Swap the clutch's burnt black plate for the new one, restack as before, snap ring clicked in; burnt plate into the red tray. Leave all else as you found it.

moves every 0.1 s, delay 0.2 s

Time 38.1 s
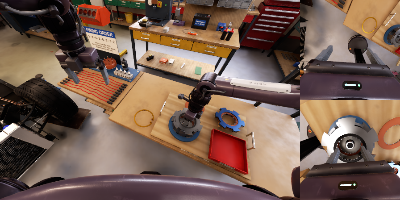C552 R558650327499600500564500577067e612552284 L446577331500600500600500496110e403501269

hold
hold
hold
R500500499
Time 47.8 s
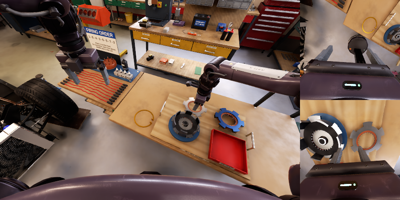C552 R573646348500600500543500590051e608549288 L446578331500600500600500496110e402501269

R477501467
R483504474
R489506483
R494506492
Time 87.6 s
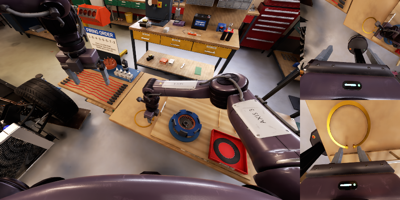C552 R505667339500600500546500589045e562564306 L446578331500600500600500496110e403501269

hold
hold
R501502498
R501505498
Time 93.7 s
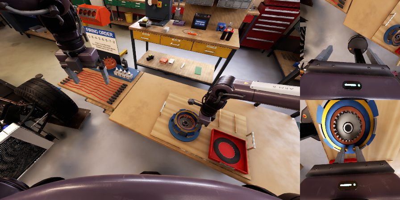C552 R572649320500600500544500590033e620547274 L446577331500600500600500496110e403501269

hold
hold
R500499499500500500513
hold
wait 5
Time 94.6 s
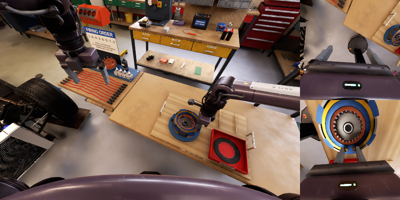C552 R572649320500600500544500590046e620547274 L446577331500600500600500496110e403501269

R500496499
R498492499500500500540
R493490501500500500540
R487491505500499500540
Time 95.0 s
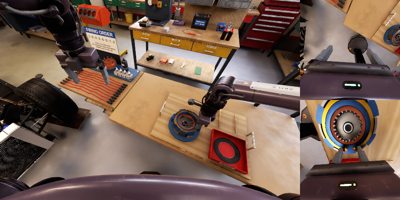C552 R572648321500600500544500590053e620547274 L446577331500600500600500496110e403501269

R480494509500499500536
R475497511
R476502510
R480506507
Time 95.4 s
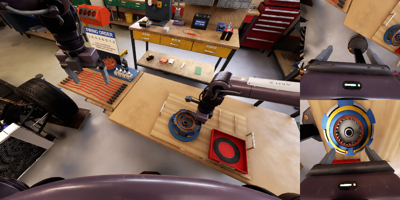C552 R567645323500600499543501590103e617546278 L446577331500600500600500496110e403501270

R489509503501500500500
R496511500e493503507
R500510499
R500506499
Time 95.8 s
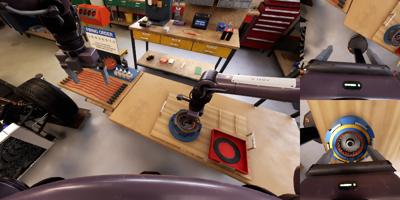C552 R559648327500600499543500590110e611547285 L446577331500600500600500496110e403501269

R500505499
R500506499
R500508499
R500511499
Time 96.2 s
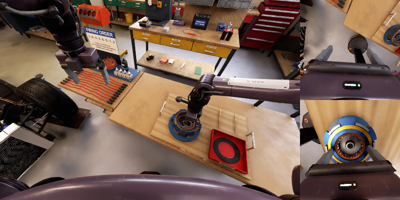C552 R558651327500600500543500590110e610548286 L446577331500600500600500496110e403501269

R500514499
R501515499
R501516499
hold
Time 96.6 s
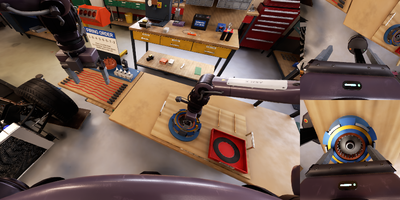C552 R558652328500600500543500590110e610549288 L446577332500600500600500496110e403501271

hold
R501512499
R501508499
R501499499
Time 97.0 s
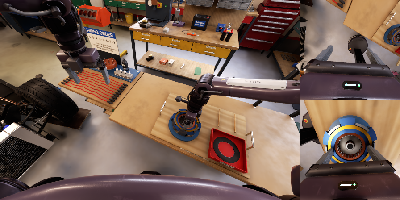C552 R559652329500600500543500590110e610549288 L446578333500600500600500496110e404501272

R500488499
R500472499
R500461496e502481495
R500459496
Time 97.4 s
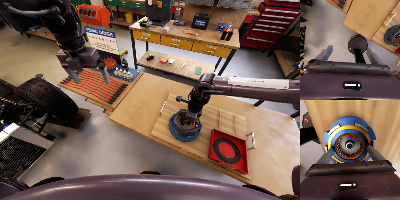C552 R558649327500600500543500590110e610548285 L446577332500600499600500496110e403501269

R500461498e499479496
R500468499e496476497
R500475500e495478498
R500483500e495484499
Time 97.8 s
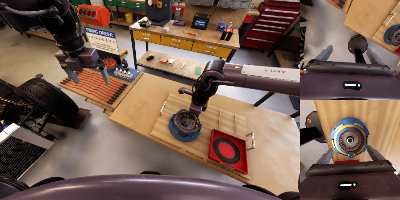C552 R559631327500600500543500590110e612536282 L446577331500600500600500496110e403501270

R500490499e496490500
R500495498
hold
hold
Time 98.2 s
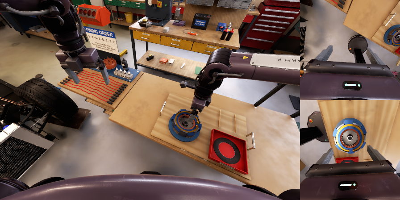C552 R558624327500600500543500590110e611531280 L446578331500600500600500496110e403501269

hold
hold
hold
hold
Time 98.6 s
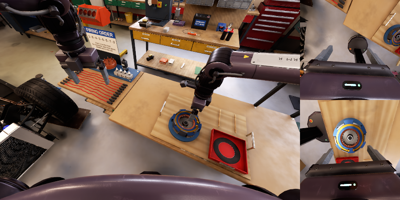C552 R558624327500600500543500590110e611531280 L446577331500600500600500496110e403501269

hold
hold
hold
hold
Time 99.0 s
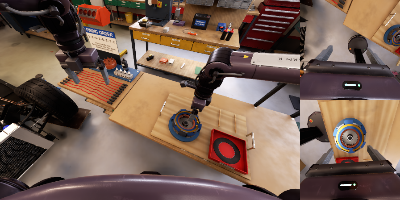C552 R558624327500600500543500590110e611531280 L446577331500600500600500496110e403501269

hold
hold
hold
hold
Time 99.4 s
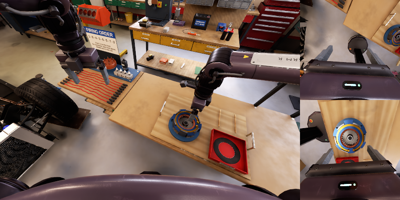C552 R558624327500600500543500590110e611531280 L446577331500600500600500496110e403501269

done
